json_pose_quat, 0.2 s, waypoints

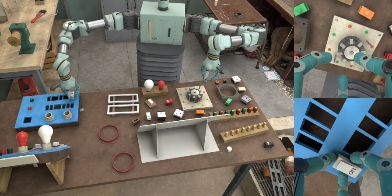R 490 -512 868, -1 0 -100, -96 -27 1, 29, tips 0 -22 147, 20 11 146, -20 11 146. L 390 291 1002, 0 0 -100, 89 -45 0, 42, tips 0 29 147, 25 -14 146, -25 -14 147. Base. Camera 1418 45 1903, -68 -7 -73, -11 99 1
{"right": {"position": [0.490, -0.512, 0.868], "rotation": [0.004, 0.796, -0.606, -0.006], "gripper": 0.029, "thumb": [0.000, -0.022, 0.147], "index": [0.020, 0.011, 0.146], "middle": [-0.020, 0.011, 0.146]}, "left": {"position": [0.390, 0.291, 1.002], "rotation": [0.000, 0.851, 0.526, 0.002], "gripper": 0.042, "thumb": [0.000, 0.029, 0.147], "index": [0.025, -0.014, 0.146], "middle": [-0.025, -0.014, 0.147]}, "base": [0.000, 0.000, 0.000]}

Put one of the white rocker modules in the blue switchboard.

{"right": {"position": [0.491, -0.512, 0.874], "rotation": [0.003, 0.796, -0.606, -0.005], "gripper": 0.033, "thumb": [0.000, -0.023, 0.147], "index": [0.021, 0.012, 0.146], "middle": [-0.021, 0.012, 0.146]}, "left": {"index": [0.026, -0.014, 0.147], "middle": [-0.026, -0.014, 0.147]}}
